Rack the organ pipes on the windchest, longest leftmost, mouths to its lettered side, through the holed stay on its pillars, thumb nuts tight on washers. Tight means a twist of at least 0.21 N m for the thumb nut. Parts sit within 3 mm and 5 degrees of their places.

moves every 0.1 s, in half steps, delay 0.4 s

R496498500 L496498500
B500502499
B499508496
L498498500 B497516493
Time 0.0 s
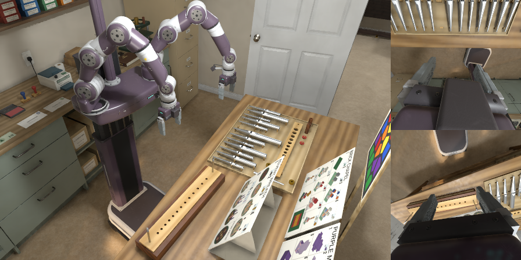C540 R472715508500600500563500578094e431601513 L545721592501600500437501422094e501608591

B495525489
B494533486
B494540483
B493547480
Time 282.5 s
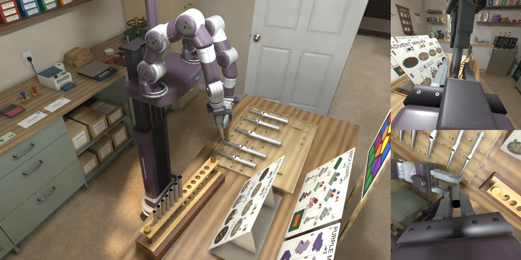C540 R529714524513595529516527405022e496596519 L531723525477490403403514522037e540661586

R496498500 L526518564508492505500
R485492491498494500500 L531534537519480512500
R472486480496488500500 L534546499532468517496
R452476460492480501500 L534552477538462521500
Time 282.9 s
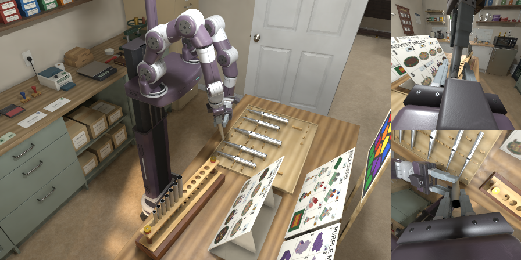C540 R528714523513595529516527405022e496596519 L531724528477491403403514522037e541661588

R437470439490474501500 L534554475540460521500
R431466424486468501500 L536556477540458521500
R431468418484464503500 L536556481540458521500
R434470413482460504500 L537556483540458521500
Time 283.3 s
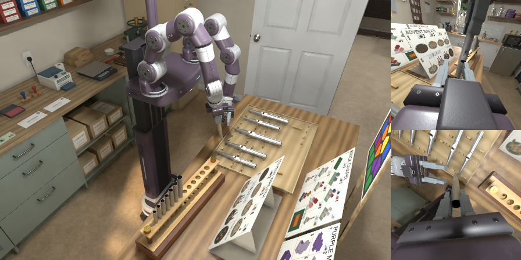C540 R525712521511595528522525406022e492593517 L539732535494506400400502507033e543659592

R440474409482458504500 L535554485540458523500
R445478402482458504500 L535552485540458523500
R449482398482460504500 L533554485540460521500
R451488396482460504500 L533554487540460521500
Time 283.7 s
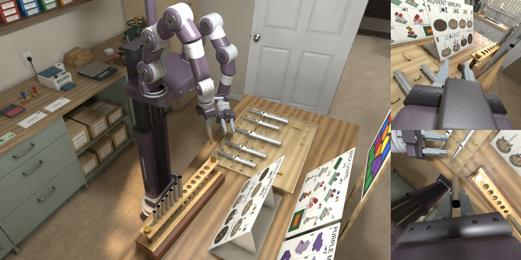C540 R511706505505598522543517412022e482588513 L547743530518533407403489477033e537655582

R457492395482462502500 L531552489540458521500
R461494395482464502500 L529550489540458521500
R463498395484464501500 L525548490540458521500
R469502398484468503500 L523544492538462521500
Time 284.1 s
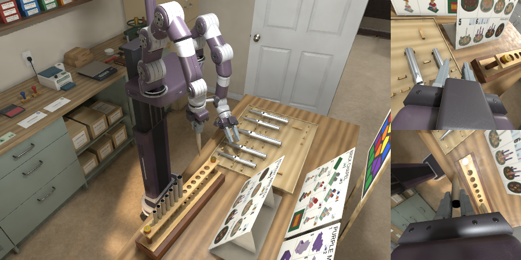C540 R500702484499599511567508427022e476587508 L554755526535560428416485448033e531652572

R474504408486474503500 L517540490534466521500
R482504431490480501500 L511530491525474516500
R488502455494488501500 L506518495515482511500
R494498480496494500500 L502508502
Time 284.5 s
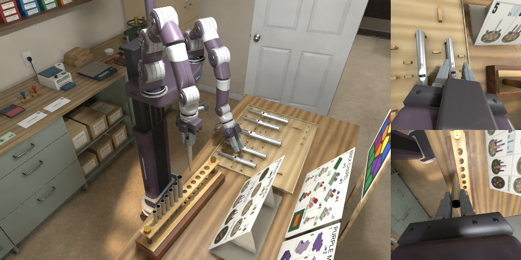C540 R492701462498600500584502446022e473590500 L561766523541581458437492423033e529653563

R498496498 L500500504502498502500
hold
L498498504
hold
